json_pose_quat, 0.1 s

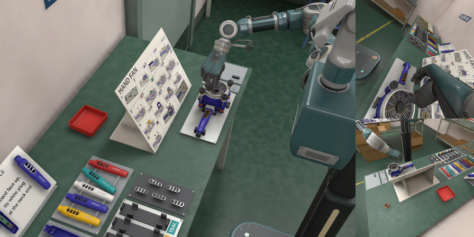R 424 -315 891, -1 0 -100, 18 98 0, 30, tips 15 25 124, 23 69 126, 6 69 125, -10 40 66, -21 39 60. Base. Camera 181 906 1963, 21 -66 -72, -94 -35 5
{"arm": {"position": [0.424, -0.315, 0.891], "rotation": [0.003, -0.090, -0.996, 0.002], "gripper": 0.030, "thumb": [0.015, 0.025, 0.124], "index": [0.023, 0.069, 0.126], "middle": [0.006, 0.069, 0.125], "ring": [-0.010, 0.040, 0.066], "little": [-0.021, 0.039, 0.060]}, "base": [0.000, 0.000, 0.000]}

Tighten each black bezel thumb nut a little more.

{"arm": {"position": [0.432, -0.314, 0.890], "rotation": [0.003, -0.007, -1.000, 0.002], "thumb": [0.015, 0.024, 0.124], "index": [0.023, 0.070, 0.126], "middle": [0.006, 0.070, 0.126], "little": [-0.021, 0.039, 0.059]}}
